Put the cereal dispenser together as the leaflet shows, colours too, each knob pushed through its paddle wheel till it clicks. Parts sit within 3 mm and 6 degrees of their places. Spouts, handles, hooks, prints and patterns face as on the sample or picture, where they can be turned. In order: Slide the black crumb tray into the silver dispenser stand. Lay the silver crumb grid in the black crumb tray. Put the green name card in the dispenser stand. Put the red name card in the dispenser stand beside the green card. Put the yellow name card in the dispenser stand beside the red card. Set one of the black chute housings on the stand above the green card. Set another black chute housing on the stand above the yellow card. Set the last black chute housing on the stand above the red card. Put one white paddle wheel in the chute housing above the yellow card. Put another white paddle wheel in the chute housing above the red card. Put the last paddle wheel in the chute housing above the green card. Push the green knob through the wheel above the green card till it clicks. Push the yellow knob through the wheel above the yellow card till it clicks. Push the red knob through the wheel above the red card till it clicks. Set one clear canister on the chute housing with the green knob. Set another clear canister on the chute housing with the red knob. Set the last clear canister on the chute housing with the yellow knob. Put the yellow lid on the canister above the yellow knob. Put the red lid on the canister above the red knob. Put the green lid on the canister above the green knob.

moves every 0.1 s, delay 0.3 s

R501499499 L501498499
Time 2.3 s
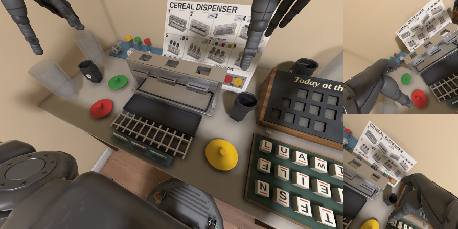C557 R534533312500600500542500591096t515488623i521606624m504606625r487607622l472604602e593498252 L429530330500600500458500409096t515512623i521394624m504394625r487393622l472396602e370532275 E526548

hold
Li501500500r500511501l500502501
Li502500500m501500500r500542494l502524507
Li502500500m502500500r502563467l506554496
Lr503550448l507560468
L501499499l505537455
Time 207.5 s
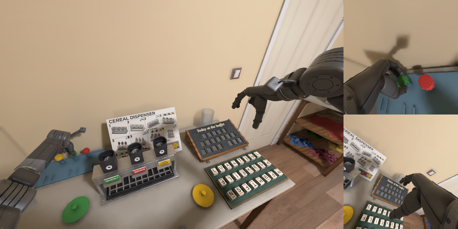C532 R562556344497599517475483595089t515494625i524598626m506599626r490540566l478539559e624551269 L347648377500600500578500438026t515474624i524433625m506433625r490460562l479460556e388590286 E508532

L500481499
L500473499501500501500
L502469492502501503500r500499498l500499498e482491483
L508472479503505507500
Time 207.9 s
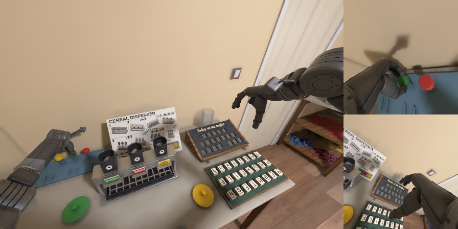C532 R562556344497599517475483595089t515494625i524598626m506599626r490540566l478539559e624551269 L347647377500600500578499438026t515474624i524433625m506433625r490460559l478460554e388590286 E508532

L512476467504508511500
L516479459505511513500r499498499
L518481456506512514500
L519482455507512515500
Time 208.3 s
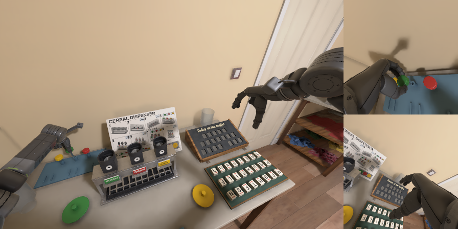C532 R562556343497599517475483595089t515494625i524598626m506599626r490540566l478539559e624551269 L349635372493600503576507435026t515474624i524433625m506433625r490459556l478458551e377586272 E508532

L519483456506512515500
L520483456506512515500
L520484456506513514500e498419491
L520484455506513514500e505431496
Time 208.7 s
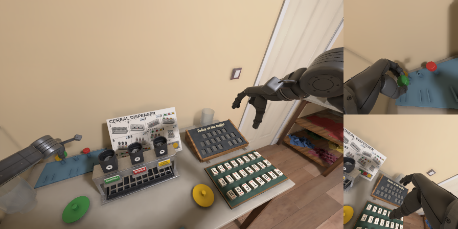C532 R562556344497599517475483595089t515494625i524598626m506599626r490540566l478539559e624551269 L355628356474595514561528426026t515474624i524433625m506433625r489457556l478458551e365566254 E508532

L517484455506512514500
L517484455506512515500
L517485456506512515500
L519486459506512516500
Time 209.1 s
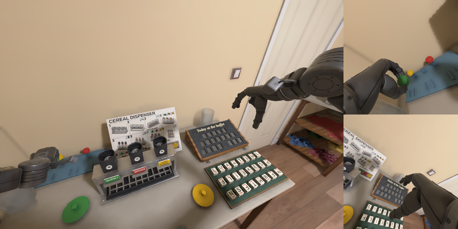C532 R562556344497599517475483595089t515494625i524598626m506599626r490540566l478539559e624551269 L362621339458586528539545420026t515474624i524433625m506433625r489457556l478458551e365538251 E508532

L522489464506512516500
L526492470506512515500
L531495476507512515500
L536499483507512515500
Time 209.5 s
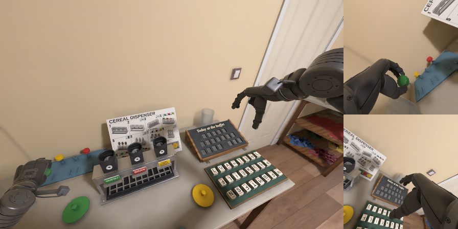C532 R562557344497598517475483595089t515494625i524598626m506599626r490540566l478539559e624551270 L369616322447573543515558420026t515474624i524433625m506433625r489457556l478458551e367530250 E508532

L540503489506512516500
L543505493506512516500
L544506496507512515500
L544506497507512515500
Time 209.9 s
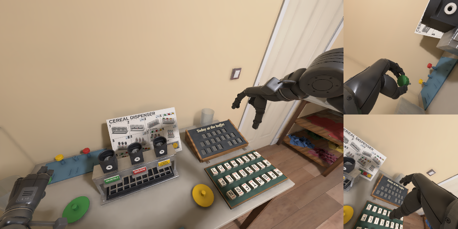C532 R562557344497598517475483595089t515494625i524598626m506599626r490540566l478539559e624551270 L380614314442559556492565424026t515474624i524433625m506433625r489457556l478458551e366536251 E508532

L544507497507512515500
L545507497507512515500
L545507497506513516500
L545507497506513516500
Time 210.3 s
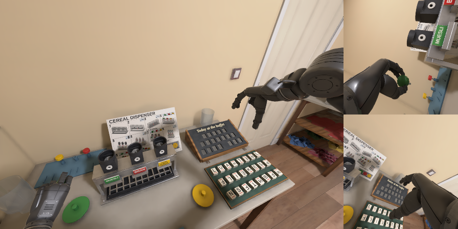C532 R562556344497598517475483595089t515494625i524598626m506599626r490540566l478539559e624551270 L400616313442538572462566435026t515474624i524433625m506433625r489457556l478458551e363561249 E508532

L545507498506513515500
L544507498506513515500
L542507500506512515500
L538507505506512514500
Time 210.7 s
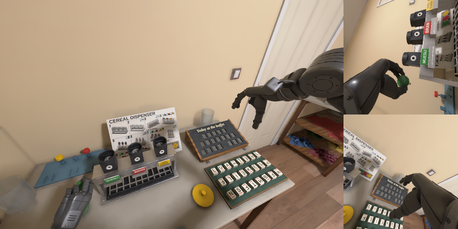C532 R562556344497598517475483595089t515494625i524598626m506599626r490540566l478539559e624551270 L416617312448521583441561447026t515474624i524433625m506433625r489457556l478458551e365574247 E508532

L528505510504510511500t502470489i497517494
L512503513502506506500
L501500512
L497500507
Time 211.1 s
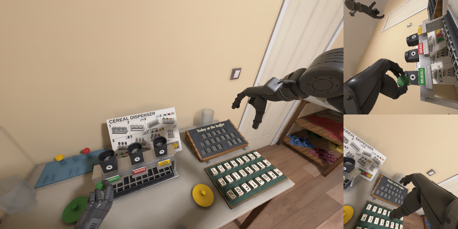C532 R562556344497598517475483595089t515494625i524598626m506599626r490540566l478539559e623551270 L435620313461502592420550465026t515474624i524433625m506433625r489457556l478458551e369588246 E508532

hold
hold
L501499500
hold
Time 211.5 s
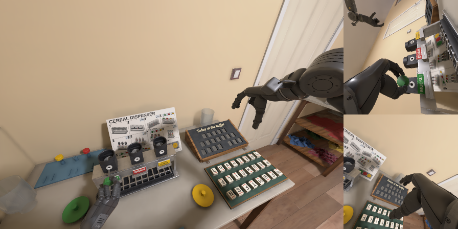C532 R562557344497598517475483595089t515494625i524598626m506599626r490540566l478539559e623551269 L436620317464500593418547468026t515474624i524433625m506433625r489457556l478458551e369587247 E508532

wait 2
L500499500500500501500
hold
L500499501
L500500503
L499499504499500500500
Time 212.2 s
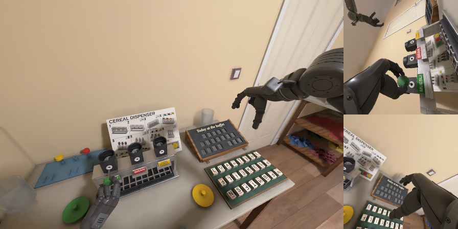C532 R562557344497598517475483595089t515494625i524598626m506599626r490540566l478539559e623551270 L436620317464500593417547468026t515474624i524433625m506433625r489457556l478458551e369587247 E508532

L499499505
L498499505499499500500
L498500506
L498499507
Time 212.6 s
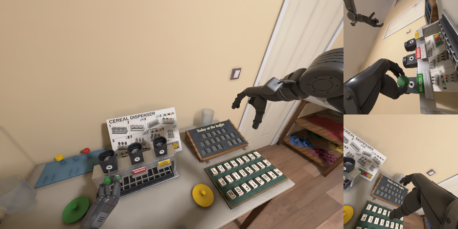C532 R562557344497598517475483595089t515494625i524598626m506599626r490540566l478539559e623551270 L435620318464500593417546468026t515474624i524433625m506433625r489457556l478458551e369587247 E508532

L497499508
L497499508
L497499508
hold
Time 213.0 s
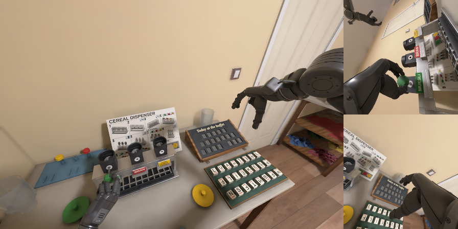C532 R562557344497598517475483595089t515494625i524598626m506599626r490540566l478539559e623551270 L434620321463501593418546467026t515474624i524433625m506433625r489457556l478458551e369587248 E508532

hold
hold
hold
hold
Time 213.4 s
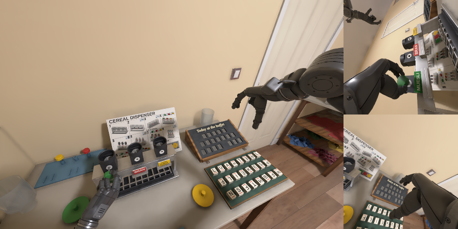C532 R562557344497598517475483595089t515494625i524598626m506599626r490540566l478539559e623551270 L433620323463501593418546467026t515474624i524433625m506433625r489457556l478458551e369586248 E508532

L500500501
hold
L501500501
hold
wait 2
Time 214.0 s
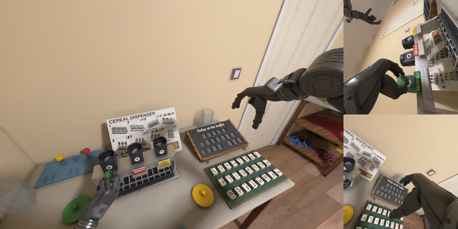C532 R562557344497598517475483595089t515494625i524598626m506599626r490540566l478539559e623551270 L433620323463501593418546467026t515474624i524433625m506433625r489457556l478458551e369586248 E508532

L498500504
L497500508
L495499512
L495499514
L495499514
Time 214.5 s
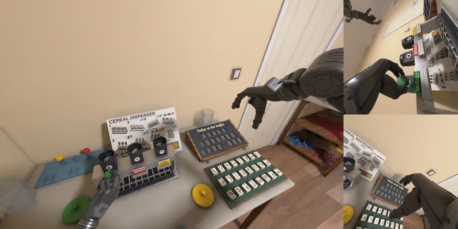C532 R562557344497598517475483595089t515494625i524598626m506599626r490540566l478539559e623551270 L433620324463501593418546467026t515474624i524433625m506433625r489457556l478458551e369586249 E508532

L496499512499500499500
L496497510497500498500
L497496508495500498500
L496497510495500499500
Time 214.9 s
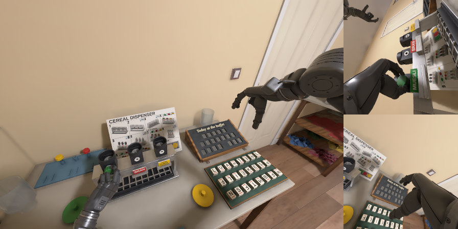C532 R562557344497598517475483595089t515494625i524598626m506599626r490540566l478539559e623551269 L431620330463501593418546467026t515474624i524433625m506433625r489457556l478458551e369586250 E508532

L495499513
L494500514
L493501516t504469489i498515496
hold
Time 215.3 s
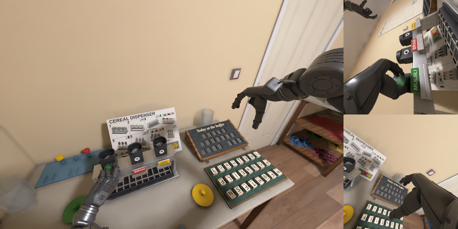C532 R562556344497598517475482595089t515494625i524598626m506599626r490540566l478539559e623552271 L430619333464507593419546465026t514475624i523434625m505433625r489457556l478458551e368583252 E508532

L493502515
hold
hold
L494502511501499500500t505464486i498517494m500517493
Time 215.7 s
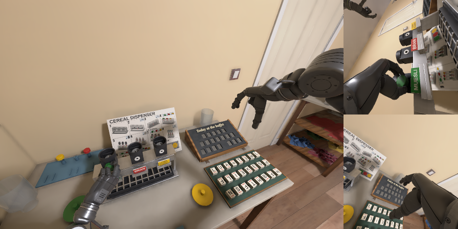C532 R562556345497598517475482595089t515494625i524598626m506599626r490540566l478539559e623552272 L430619334464507593419546465026t514475624i523434625m505434624r489457556l478458551e367583253 E508532

L496503508502499501500t506460483i498519493m500519492
L498504503503500502500t506459482
L500504498503500502500i497519493
L501504495503500501500
L502503495502500501500
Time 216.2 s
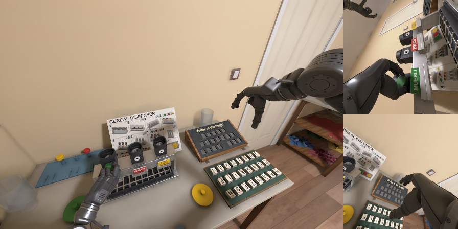C532 R562557345497598517475483595089t515494625i524598626m506599626r490540566l478539559e623552272 L430619333463505593419547465026t513475624i524435625m505434624r489457556l478458551e368584252 E508532

L501500496
L501500496
hold
hold
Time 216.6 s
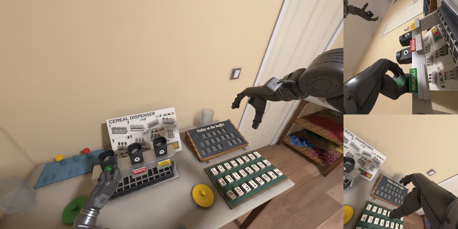C532 R562557344497598517475483595089t515494625i524598626m506599626r490540566l478539559e624551269 L431620330463501593418547467026t513475624i523434625m506433625r489457556l478458551e369585249 E508532

L501499498500500500500
hold
hold
L500500499t502478494i499511497m500510496
L500500501t499500500i500501500m500501500
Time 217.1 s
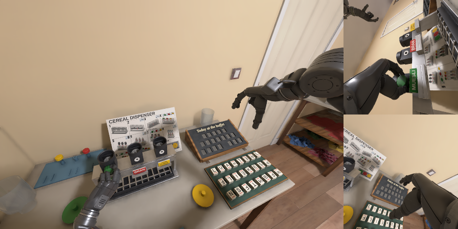C532 R562557344497598517475483595089t515494625i524598626m506599626r490540566l478539559e623551269 L431620330464501593418546467026t514475624i523434625m506433625r489457556l478458551e369585250 E508532

Lt500501500i500499500m500499500
Lt500501500i500498500m500499500
L499500500t501501500i500498500m500498500
L500499499t501502500i500498500m500498500
L502499495t501508500i500492500m500492500r500502504l501502502
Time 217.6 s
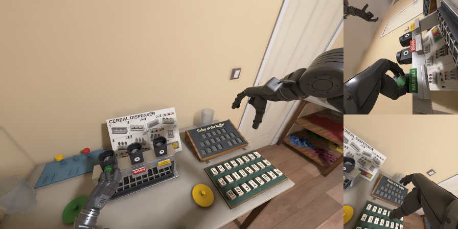C532 R562557344497598517475483595089t515494625i524598626m506599626r490540566l478539559e623551270 L431620330463501593418546467030t513477624i524432625m506431625r489457556l478458551e369586250 E508532

L504499489t501511500i500487500m500486500r500501504l500501503
L505498479500499499500t501508500i500491500m501491500r500502507l501502506
L502495472499498497500l500500504
L487488475498495492500r500500503l500500502
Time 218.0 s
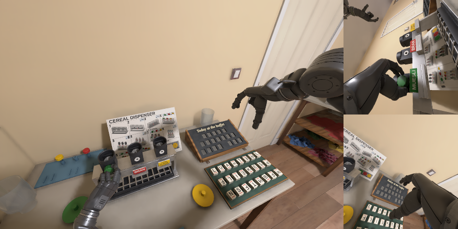C532 R562557344497598517475483595089t515494625i524598626m506599626r490540566l478539559e623551269 L431620328463501593418546467046t514484624i524423626m506422625r490458559l478460553e369586249 E508532

L470482484496492487500r500500502l500500502
L459480491495491484500r500500502
L458481494494491484500
L459484498494490484500r500500502l501500501
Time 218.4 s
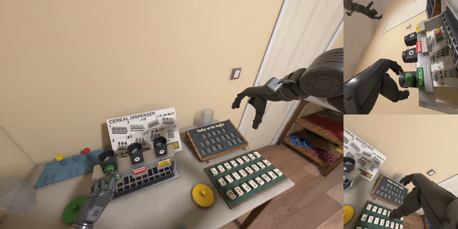C532 R562556344497598517475483595089t515494625i524598626m506599626r490540566l478539559e623551270 L428618320459506591423552462054t515488624i524419626m507419625r490459563l478460557e368583247 E508532

L461488503494490484500
L464494508494490483500
L466498512495490483500l500501501
L468503517495489483500t500499500
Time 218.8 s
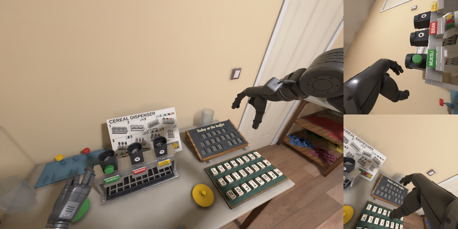C532 R562556344497598517475483595089t515494625i524598626m506599626r490540566l478539559e624551270 L411612317452524584442563449054t515488624i524419626m507419625r490459566l478460559e364564249 E508532

L468507520494490484500
L470508522494490484500
L470509523494490484500
L471510523494490483500
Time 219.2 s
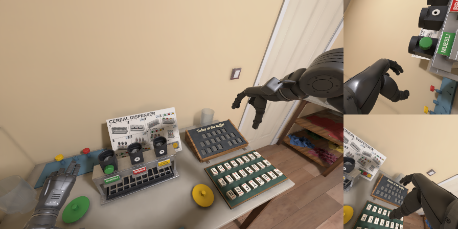C532 R562557344497598517475483595089t515494625i524598626m506599626r490540566l478539559e624551270 L396613323449544574469571436053t515487624i524419626m507419625r490459566l478461560e363551251 E508532

L471510523494490483500
L471510523494491484500
L471510523494491484500
L470509523494491484500
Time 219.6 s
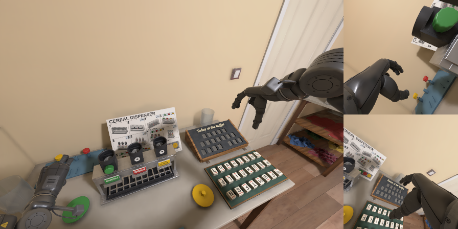C532 R562557344497598517475483595089t515494625i524598626m506599626r490540566l478539559e624551269 L385618331451560564492570429053t515487624i524419626m507419625r490459566l478461560e364548251 E508532

L471510523494490484500
L470510523494490484500
L470511523494491484500
L469510522494491484500
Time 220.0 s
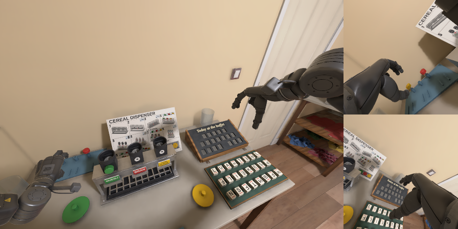C532 R562556344497598517475483595089t515494625i524598626m506599626r490540566l478539559e624551269 L371623341460577551521561424053t515487624i524419626m507419625r490459566l478461560e364546251 E508532

L470510523494490484500
L470510523494490484500
L470511523494490484500
L469511522495491484500
